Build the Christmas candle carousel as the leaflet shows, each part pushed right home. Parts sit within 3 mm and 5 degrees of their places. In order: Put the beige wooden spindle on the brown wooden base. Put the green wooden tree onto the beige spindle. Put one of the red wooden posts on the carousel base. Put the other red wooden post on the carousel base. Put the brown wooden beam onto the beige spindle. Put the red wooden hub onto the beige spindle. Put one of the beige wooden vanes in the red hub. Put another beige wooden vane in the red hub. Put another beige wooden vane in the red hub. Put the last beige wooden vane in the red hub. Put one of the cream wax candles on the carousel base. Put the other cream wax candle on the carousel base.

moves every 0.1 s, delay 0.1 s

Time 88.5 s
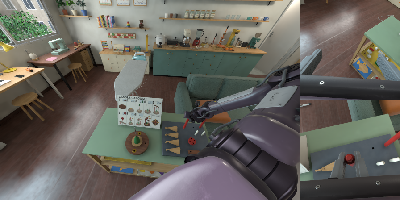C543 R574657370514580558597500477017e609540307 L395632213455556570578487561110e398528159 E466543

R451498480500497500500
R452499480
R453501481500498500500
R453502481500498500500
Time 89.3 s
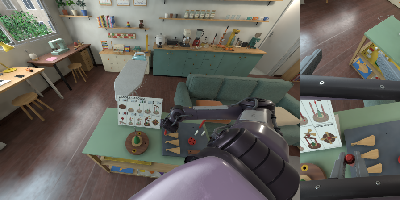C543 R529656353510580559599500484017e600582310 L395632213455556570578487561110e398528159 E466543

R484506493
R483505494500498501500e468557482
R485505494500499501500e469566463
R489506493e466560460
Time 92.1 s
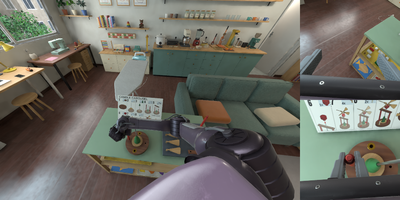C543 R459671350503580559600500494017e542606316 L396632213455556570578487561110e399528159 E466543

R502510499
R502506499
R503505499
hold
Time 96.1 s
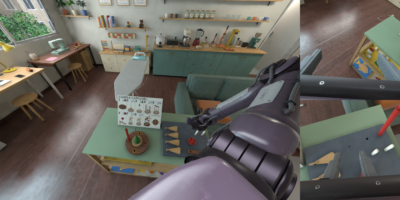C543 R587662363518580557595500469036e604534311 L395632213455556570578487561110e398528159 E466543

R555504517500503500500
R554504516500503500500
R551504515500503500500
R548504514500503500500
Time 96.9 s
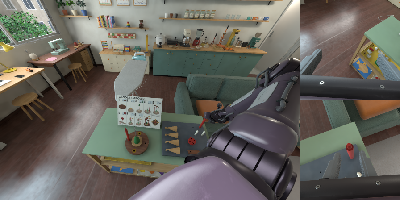C543 R620664374522580555593500463036e604537311 L395632213455556570578487561110e398528159 E466543

hold
hold
R503502500
R503502501
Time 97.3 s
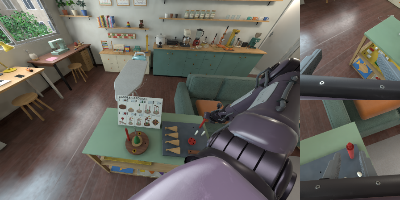C543 R620664374523580556593500463036e605537311 L395632213455556570578487561110e398528159 E466543

hold
hold
hold
R504508504
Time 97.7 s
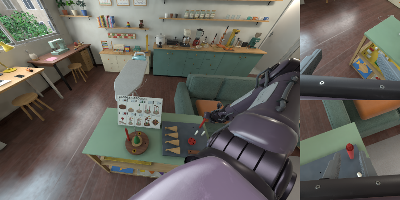C543 R620664374523580556593500463036e605537311 L395632213455556570578487561110e398528159 E466543

R506515509
R507520511
R507520512
R507519511
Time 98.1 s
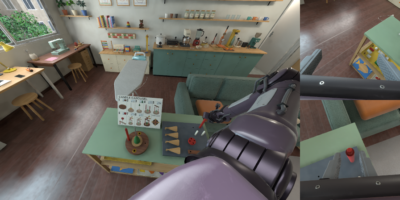C543 R622671379522580556593500463036e608546309 L395632213455556570578487561110e398528159 E466543

R506516509
R504510505
hold
hold
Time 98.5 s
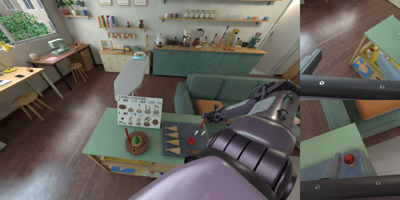C543 R623675381522580556593500463036e609552308 L395632213455556570578487561110e398528159 E466543

hold
R502502500500501500464
hold
hold
hold
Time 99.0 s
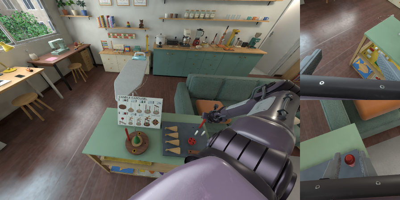C543 R623675382523580555592500462033e609552308 L395632213455556570578487561110e398528159 E466543

hold
R502501499
R502500499
R502492500
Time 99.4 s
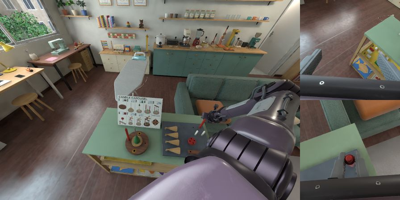C543 R623675381523580555592500462017e609552308 L395632213455556570578487561110e398528159 E466543

R501483500500499500500
R496473498
R487469493500497500500
R471477487500494501500
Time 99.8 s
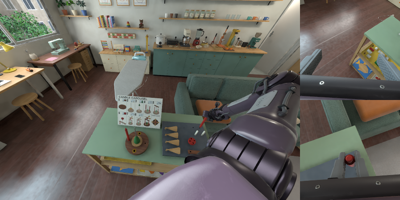C543 R621665381522580556593500463017e605539310 L395632213455556570578487561110e398528158 E466543

R457489481500492501500
R451496479500490500500
R450498479500490500500
R450499479500490501500
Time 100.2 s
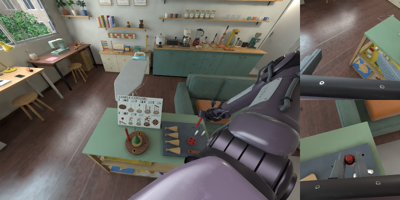C543 R602659373515580558597500476017e602531311 L395632213455556570578487561110e398528159 E466543

R449499479500490501500
R449498479500490500500e498499502
R449498478500490500500
R450498477500489501500
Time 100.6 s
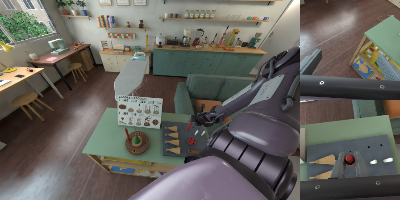C543 R579658364506580560600499491017e601529312 L395632213455556570578487561110e398528159 E466543

R450498477500489501500
R451499477500490500500
R451499477500490500500
R450500478499490501500
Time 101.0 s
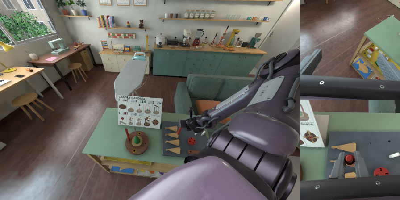C543 R556656354497580560600499506017e603534312 L395632213455556570578487561110e398528159 E466543

R450500479499490501500
R450500481500489501500
R450502482500489501500
R449504485500489501500
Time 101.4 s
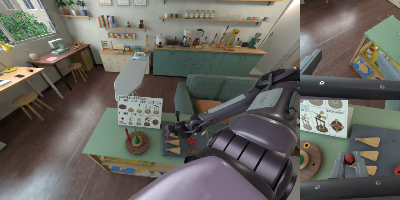C543 R532655346487580558597500522017e609552309 L395632213455556570578487561110e398527159 E466543

R447505489500489501500
R446509494500489501500
R446511498500489501500
R451514500500489501500
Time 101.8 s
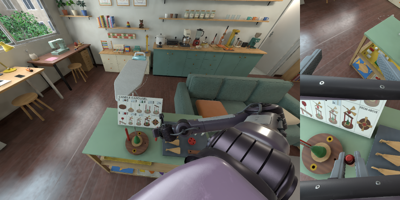C543 R507658342477580555592500538017e605584302 L395632213455556570578487561110e398527159 E466543

R459516501500491501500
R476520500500495501500
R493522499500498500500
R502516499
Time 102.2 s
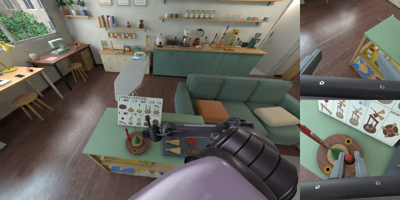C543 R492665343471580552588500548017e598596302 L396632213455556570578487561110e399528159 E466543

hold
hold
hold
R502503501
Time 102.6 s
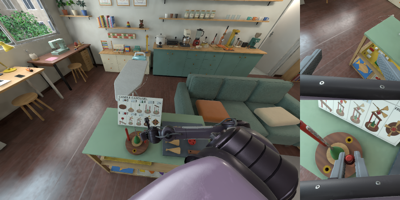C543 R492668343471580552588500548017e597596302 L395632213455556570578487561110e398528159 E466543

R502505501
R503507500
R503509499
R503511499
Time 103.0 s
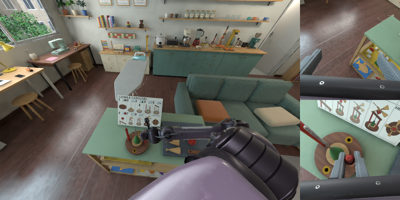C543 R492670343471580552588500548017e596596302 L395632213455556570578487561110e399528159 E466543

R503512500
R502511500
R502508500
hold
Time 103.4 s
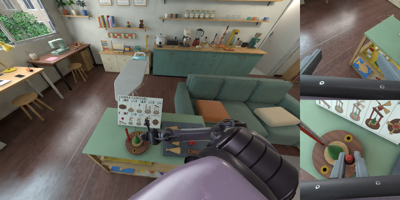C543 R492674343471580552588500548017e595597303 L395632213455556570578487561110e399528159 E466543

hold
hold
R503504499500500500527
hold
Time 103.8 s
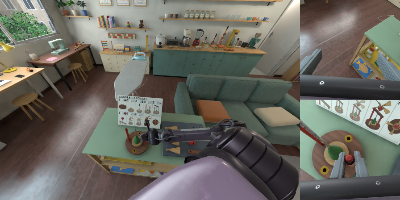C543 R492674343471580553588500548017e595597303 L395632213455556570578487561110e399528159 E466543

hold
hold
hold
R502503500
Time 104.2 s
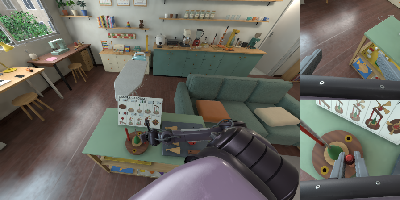C543 R492674343471580553588500548030e595597303 L395632213455556570578487561110e399528159 E466543

hold
hold
R503499498
R506490493
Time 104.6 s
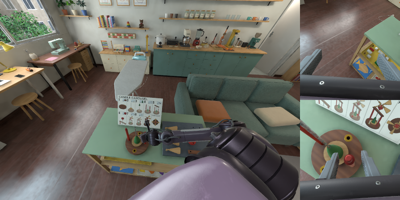C543 R492674343471580553588500548044e595597302 L395632213455556570578487561110e399528159 E466543

R510481487
R520476482500498500500
R530477481499495500500
R541487485499492500500
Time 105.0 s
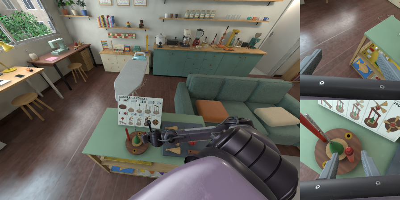C543 R498665337470580552586500550044e604585303 L396632213455556570578487561110e399528159 E466543

R550500490499489499500
R554508493499487499500
R553512493498487499500
R552515493498487499500
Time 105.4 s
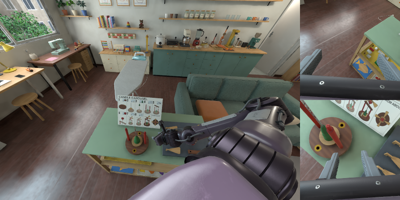C543 R518665333463581545576500565044e610558307 L395632213455556570578487561110e398528159 E466543

R552517493499487499500
R552518493499487499500
R551519493499487499500
R551520493499487499500
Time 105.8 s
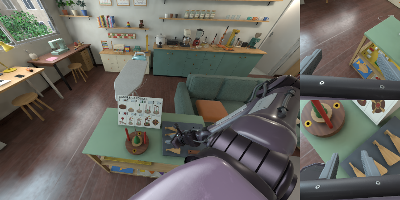C543 R540671330456583535562500578044e608546309 L395632213455556570578487561110e398528159 E466543

R550521493499488499500
R550521494499488499500
R550522494499488499500
R550522493499488499500
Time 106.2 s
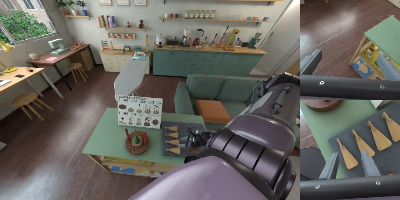C543 R562680327452584524546500589044e609548309 L395632213455556570578487561110e398528159 E466543

R550522494500488499500
R551522494500488499500
R550522495500488499500
R551522494500488498500
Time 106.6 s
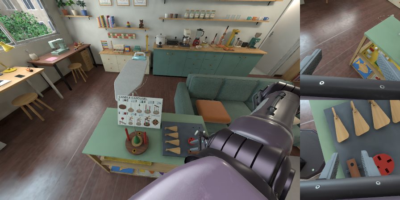C543 R583689325449585515528500596044e611557305 L395632213455556570578487561110e398527159 E466543

R550521494500488498500
R546519496500489498500
R539517497500491498500
R523511498500495499500
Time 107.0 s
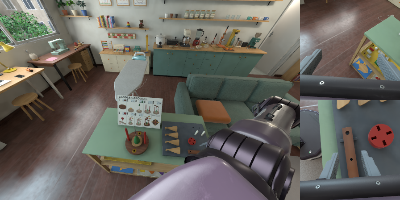C543 R603697322450586505511500599044e612568300 L395632213455556570578487561110e398527159 E466543

R509505500
hold
hold
R502502501500500500500
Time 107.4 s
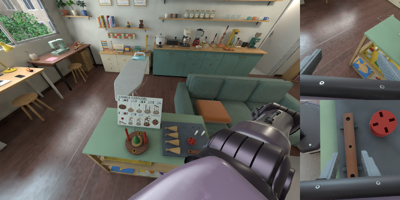C543 R606698322450587504508500600044e612569299 L395632213455556570578487561110e398527159 E466543

hold
R500506500
R495513501
R492519501
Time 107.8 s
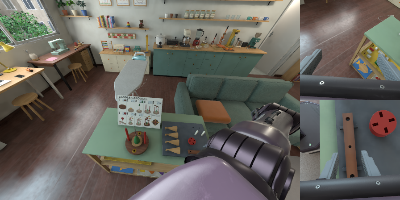C543 R606700322450587503508500600044e612571299 L395632213455556570578487561110e398527159 E466543

R491521501
R491521502
R491520501
R494515500
